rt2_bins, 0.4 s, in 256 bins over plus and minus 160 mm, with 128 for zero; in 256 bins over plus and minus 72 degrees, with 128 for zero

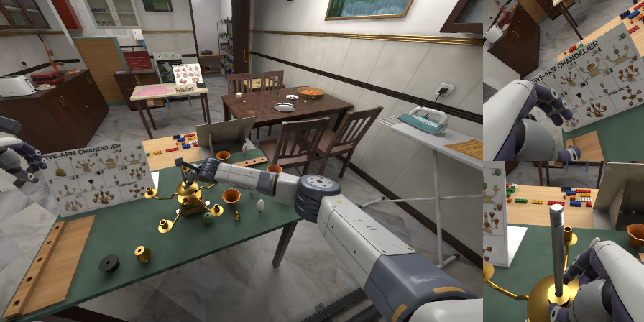R 610 237 959, -8 57 -82, 99 14 0, 14, tips 15 27 124, 15 66 125, 7 45 63, -10 42 56, -22 41 51. L 448 551 1180, 8 4 -100, -86 -50 -9, 34, tips 14 -23 124, 24 -71 125, 6 -71 125, -10 -40 66, -21 -39 60. Base. Head 0 40. Camera 135 0 1478, 77 0 -64, 0 -100 0

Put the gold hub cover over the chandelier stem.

0 128 128 102 128 128 128 255 129 127 129 128 129 129 128 128 128 128 128 128 128 128 128 128 128 128 128 128 128 166 128 128 128 128 128 128 128 128 128 128 128 128 128 128 128 128 128 128 128 128
